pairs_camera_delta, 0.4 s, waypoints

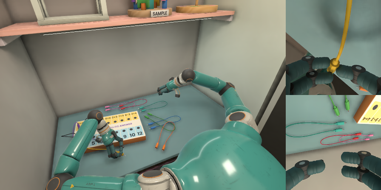R 128 -15 993, -50 39 77, -81 9 -58, 22, tips 0 -20 129, 12 19 131, -12 19 131. L -112 302 772, 49 84 25, 25 -40 88, 5, tips 0 12 129, 12 -12 131, -12 -7 129. Base. Camera 716, -4 -84 -54

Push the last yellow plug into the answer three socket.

R: position x=+0 y=+0 z=+0 grip=-1 thumb thumb_x=+0 thumb_y=+1 thumb_z=-1 index index_x=+0 index_y=+0 index_z=+0 middle middle_x=+0 middle_y=+0 middle_z=+0 | L: position x=-56 y=-79 z=-25 rotation rx=+5.2 ry=-12.9 rz=+14.6 grip=-5 thumb thumb_x=+0 thumb_y=-2 thumb_z=-2 index index_x=+0 index_y=+7 index_z=-3 middle middle_x=+0 middle_y=-1 middle_z=+1
